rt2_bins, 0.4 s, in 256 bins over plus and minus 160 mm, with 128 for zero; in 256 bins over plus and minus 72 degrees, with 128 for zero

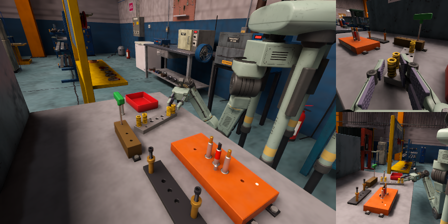R 531 44 49, 22 96 -14, 97 -23 0, 32. Base. Camera 497 738 364, 8 -89 -45, -99 -10 3

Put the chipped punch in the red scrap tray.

0 128 128 151 124 127 129 187 128 128 128
